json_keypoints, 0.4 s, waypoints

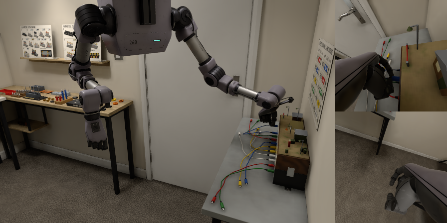R 87 -280 137, -49 -4 -87, 87 1 -49, 10, tips 15 29 108, 22 64 110, 5 43 74, -11 40 66, -27 38 59. L 393 575 94, 24 4 -97, 86 -48 19, 0, tips 12 -41 107, 21 -53 111, 5 -45 63, -12 -43 56, -28 -40 51. Base. Camera 1040 -560 646, -77 53 -35, 58 82 -3
{"right": {"points": [145.3, -275.1, 241.8, 73.9, -279.7, 144.3, 100.2, -279.4, 129.7], "thumb": [15.4, 28.9, 108.4], "index": [22.5, 64.5, 109.6], "middle": [5.0, 43.5, 74.3], "ring": [-11.3, 39.8, 66.2], "little": [-27.1, 37.7, 59.1]}, "left": {"points": [364.3, 570.6, 210.8, 401.3, 570.0, 96.2, 384.2, 579.5, 92.3], "thumb": [12.1, -40.9, 107.2], "index": [21.4, -53.5, 110.7], "middle": [5.0, -45.0, 63.2], "ring": [-11.8, -42.6, 56.0], "little": [-27.8, -40.3, 51.3]}, "base": [0.0, 0.0, 0.000]}

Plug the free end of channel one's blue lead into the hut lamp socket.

{"right": {"points": [147.5, -274.3, 241.9, 76.0, -278.9, 144.4, 102.8, -278.5, 129.6], "thumb": [15.0, 28.8, 108.5], "index": [22.4, 64.7, 109.6], "middle": [5.0, 43.4, 73.8], "ring": [-11.3, 39.8, 66.3], "little": [-26.7, 37.8, 59.2]}, "left": {"points": [373.9, 574.1, 215.7, 412.1, 573.9, 101.5, 394.9, 583.6, 97.5], "thumb": [16.3, -48.2, 103.0], "index": [20.3, -42.7, 104.3], "middle": [5.0, -45.0, 63.1], "ring": [-11.7, -42.7, 55.9]}, "base": [0.1, 0.1, 0.000]}
